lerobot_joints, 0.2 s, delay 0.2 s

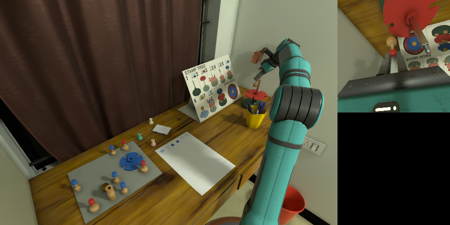R joints 78 17 74 29 76 -69, 332 -783 160, 50 -12 -86, 23 97 0, 17. Camera 119 359 617, 52 -64 -56, -79 -61 -4
{"j1.pos": 78.1, "j2.pos": 17.4, "j3.pos": 73.9, "j4.pos": 28.6, "j5.pos": 76.2, "j6.pos": -69.0, "grip.pos": 16}

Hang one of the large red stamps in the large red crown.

{"j1.pos": 81.1, "j2.pos": 20.8, "j3.pos": 74.4, "j4.pos": 31.3, "j5.pos": 80.2, "j6.pos": -84.3, "grip.pos": 0}
